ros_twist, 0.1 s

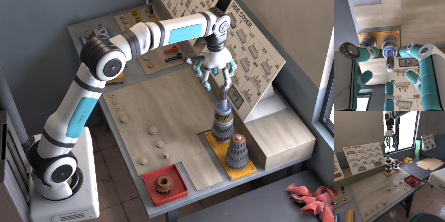R 623 273 1159, 0 0 -100, 74 68 0, 69, tips 0 -43 147, 41 -13 147, 25 34 146, -25 34 146, -40 -13 146. Base. Camera 295 -975 2407, 8 67 -74, 98 -18 -6

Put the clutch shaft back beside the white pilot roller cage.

twist: {linear: {x: -0.181, y: -0.039, z: 0.024}, angular: {x: 0.00, y: 0.00, z: 0.00}}
gripper: {position: 0.069}
thumb: {thumb_x: 0.000, thumb_y: 0.000, thumb_z: 0.000}
index: {index_x: 0.000, index_y: 0.000, index_z: 0.000}
middle: {middle_x: 0.000, middle_y: 0.000, middle_z: 0.000}
ring: {ring_x: 0.000, ring_y: 0.000, ring_z: 0.000}
little: {little_x: 0.000, little_y: 0.000, little_z: 0.000}
cmd_vel: {linear: {x: 0.000, y: 0.000}, angular: {z: 0.00}}
